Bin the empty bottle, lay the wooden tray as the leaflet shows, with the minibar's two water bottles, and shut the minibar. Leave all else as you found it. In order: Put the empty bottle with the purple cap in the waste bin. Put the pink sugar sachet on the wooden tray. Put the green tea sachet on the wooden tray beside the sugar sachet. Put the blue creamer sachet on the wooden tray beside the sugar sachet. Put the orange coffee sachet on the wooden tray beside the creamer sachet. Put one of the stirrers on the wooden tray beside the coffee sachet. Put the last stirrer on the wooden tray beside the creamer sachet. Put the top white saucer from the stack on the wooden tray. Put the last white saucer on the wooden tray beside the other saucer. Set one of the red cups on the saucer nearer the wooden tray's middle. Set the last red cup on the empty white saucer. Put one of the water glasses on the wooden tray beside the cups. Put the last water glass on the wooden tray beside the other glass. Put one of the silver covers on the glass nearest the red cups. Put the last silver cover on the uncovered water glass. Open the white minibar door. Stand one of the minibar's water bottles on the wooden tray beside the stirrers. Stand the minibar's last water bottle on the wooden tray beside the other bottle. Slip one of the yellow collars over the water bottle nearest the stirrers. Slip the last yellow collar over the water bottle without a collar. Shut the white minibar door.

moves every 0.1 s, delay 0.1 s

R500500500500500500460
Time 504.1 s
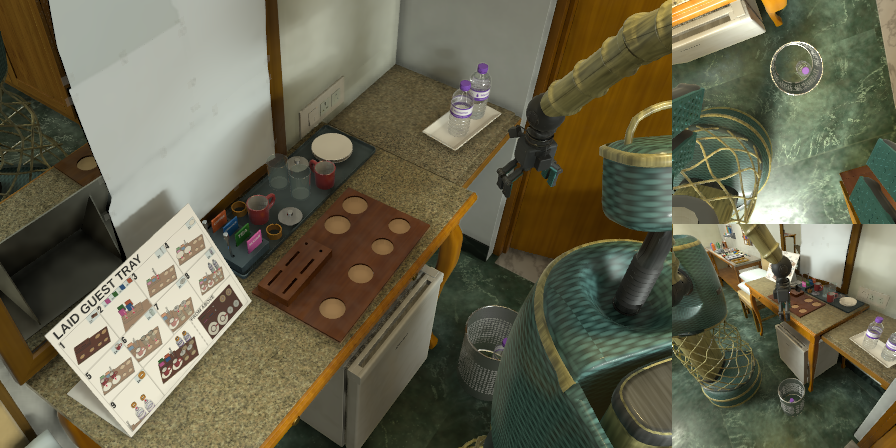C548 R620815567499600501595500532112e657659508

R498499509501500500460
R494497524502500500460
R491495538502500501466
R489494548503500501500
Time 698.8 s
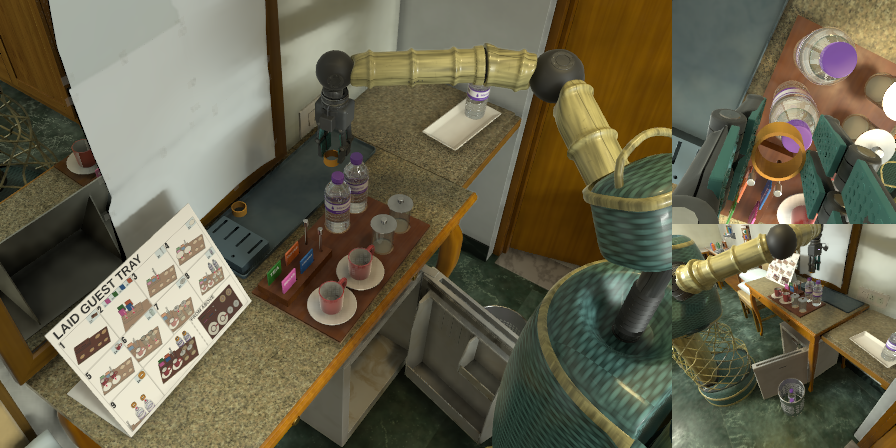C548 R503794578499600500591501458039e623736570

R503500500500499499500
hold
R500500500
hold
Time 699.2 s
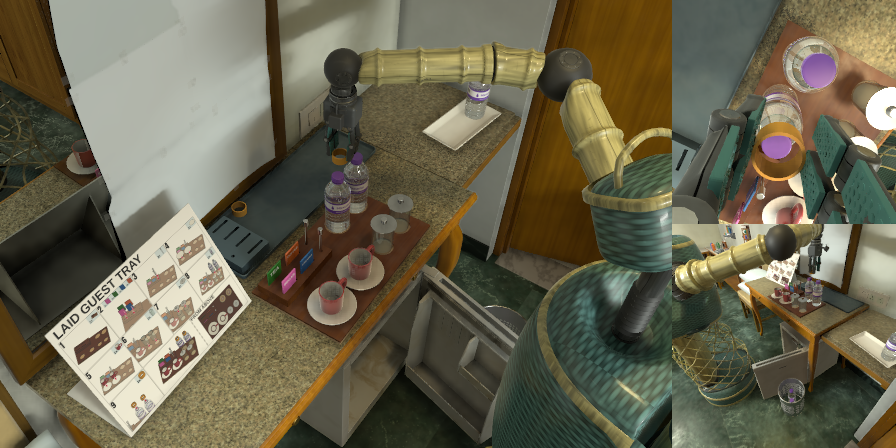C548 R507794579500600500592500461039e626736570

hold
R498508492
R496516486
R496517488
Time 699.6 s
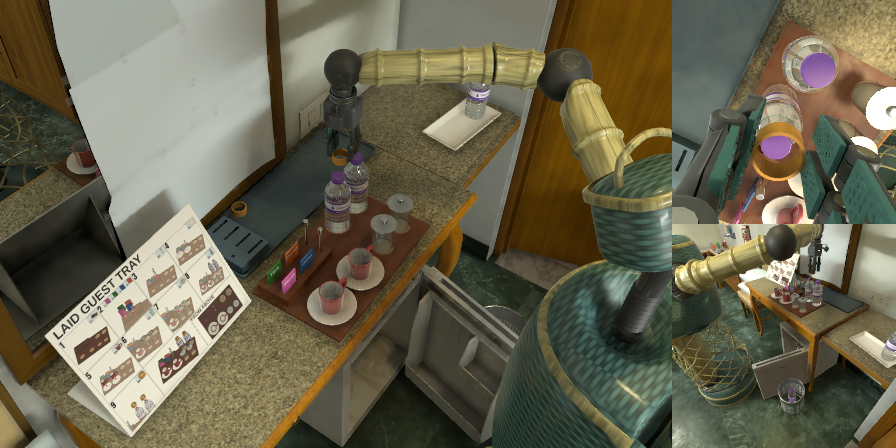C548 R507796578500600500592500461039e626736571

R497513492
R498509496
R499507498
R500508499
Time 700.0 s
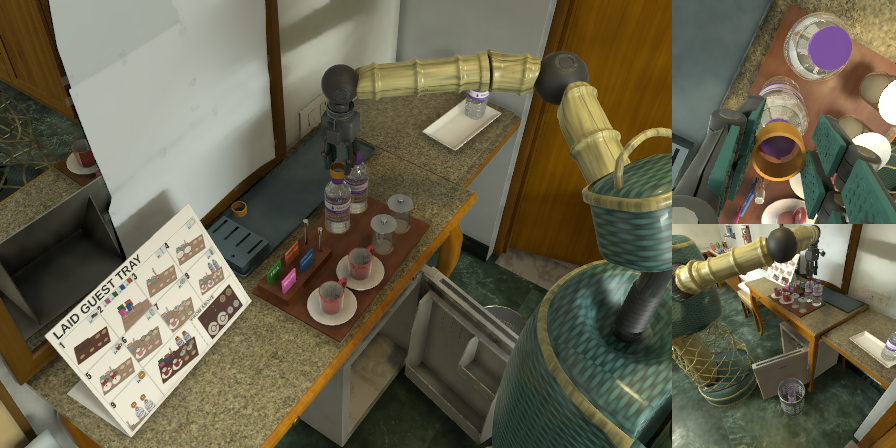C548 R505802575500600500592500461039e625738571

R500509500
R500509500
R500509499
R500509499
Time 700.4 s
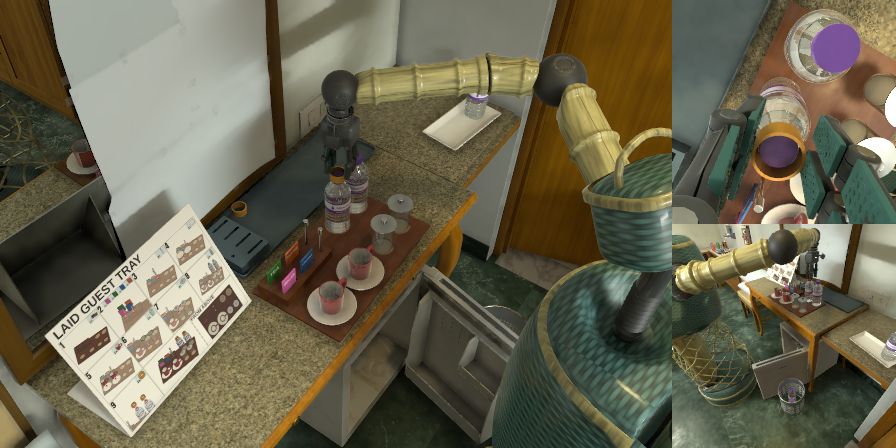C548 R505806574500600500592500461039e625740571

R500508500500500500512
R500505500
hold
hold
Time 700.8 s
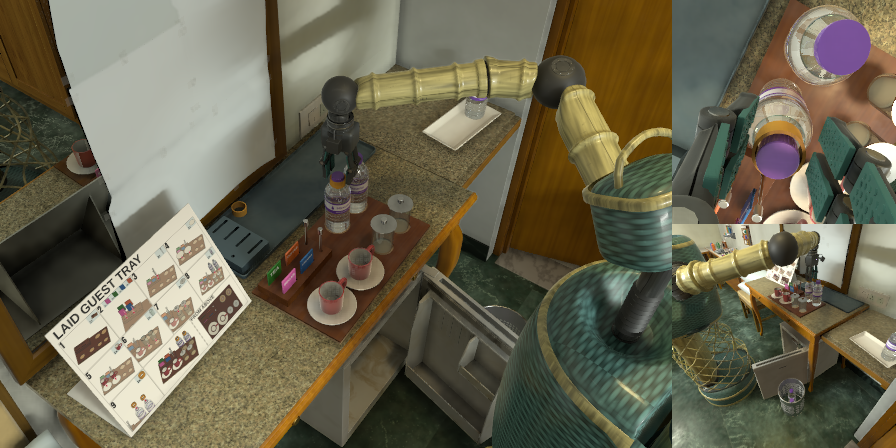C548 R505809574500600500592500461052e625741571

hold
hold
R500484500
R497470500500499500510
R487473500501493500500
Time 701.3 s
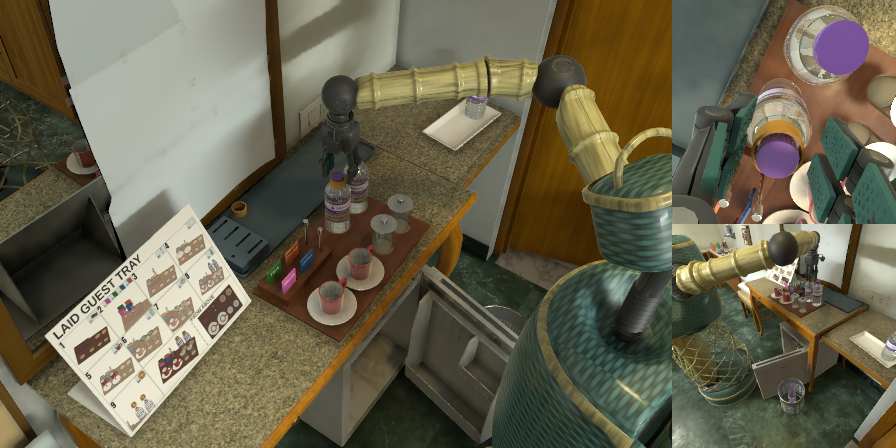C548 R505807575500600500592500461052e625740571

R475487501503485500500
R469497504503482501500
R470501504503482501500
R471504503503481501500
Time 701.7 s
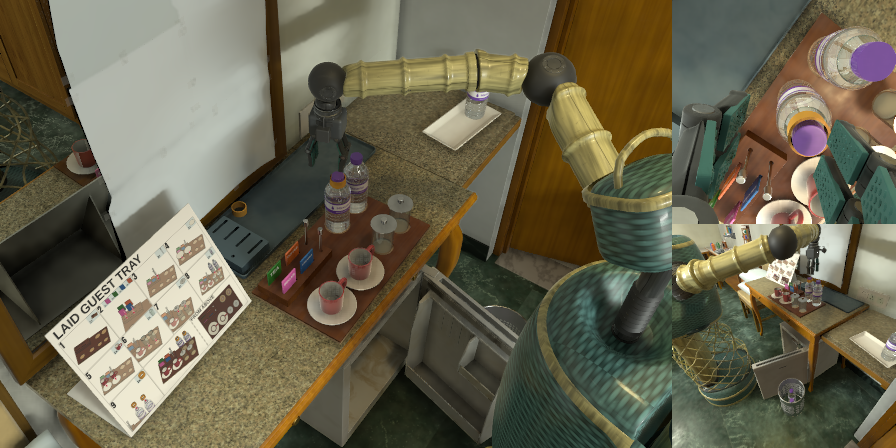C548 R496799575499600503598501478062e617737568

R470507502503481501500
R468512503504482501500
R468516503504482502500
R469520503503481502500
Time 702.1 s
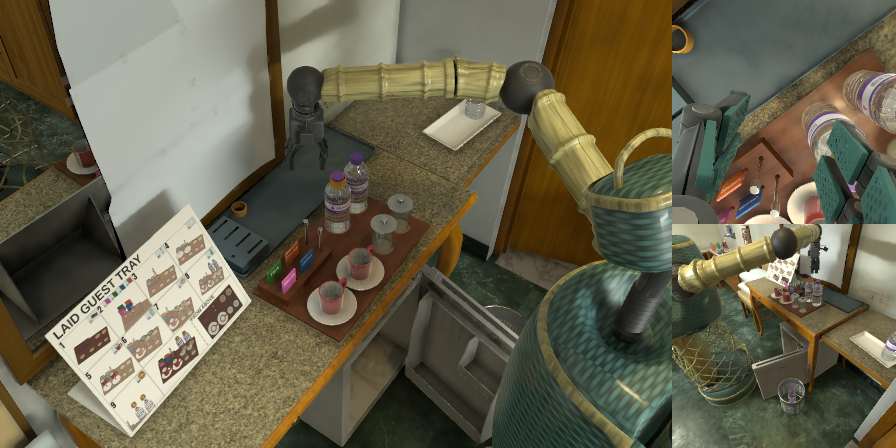C548 R483802577497600506600503507062e604740565

R470524503503481502500
R469527503504481502500
R470529503504482501500
R470530503503482501500
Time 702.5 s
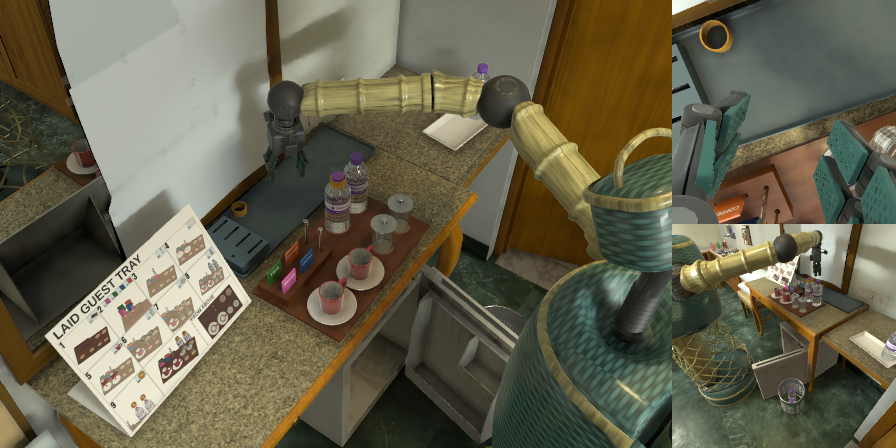C548 R469813578493599509593504536062e593748560

R470530503503481502500
R470530503504481502500
R469529503504482502500
R469530502503482502500
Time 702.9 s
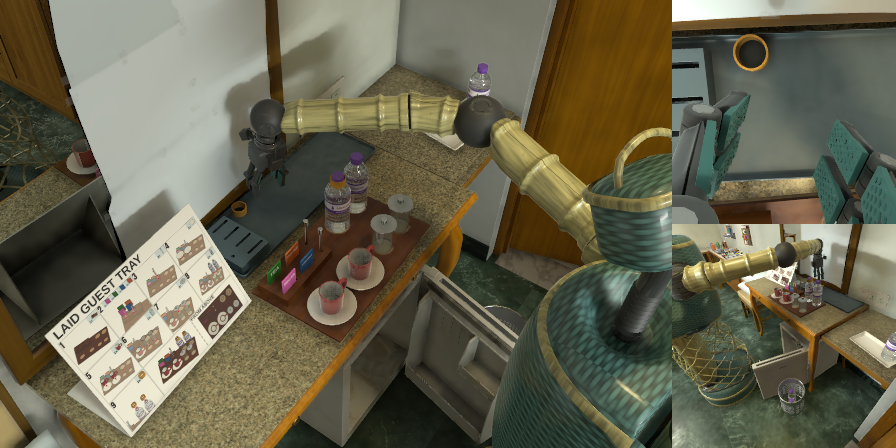C548 R456826580489599511580502561062e580757555

R470529503503482502500
R476524503503485502500
R483516501503490501500
R491508501502495501500
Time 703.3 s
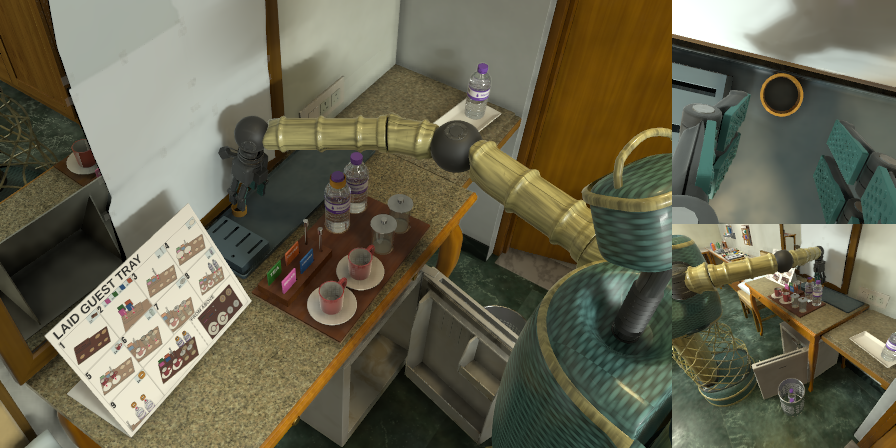C548 R443838581484598511561501579062e569768546

hold
hold
R501499500
R500500500500500500490
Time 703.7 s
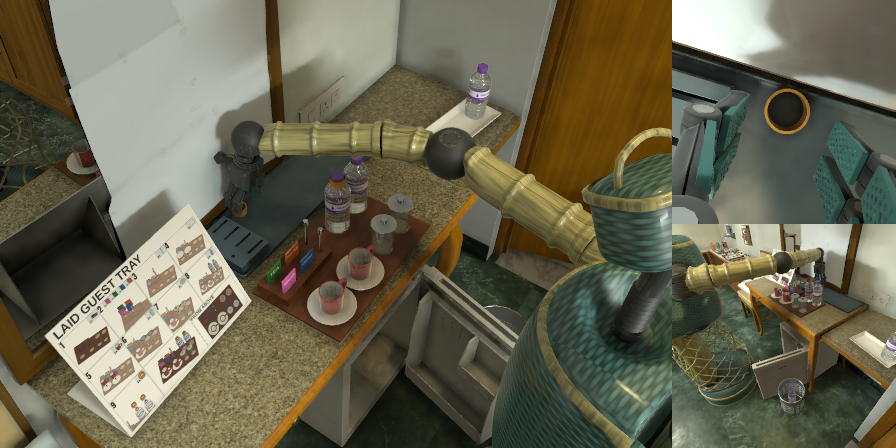C548 R441840581483598512558500582062e566769544

R499507501498500497500
R498514502497500495500
R498518501498500496500
R499517500499500498500
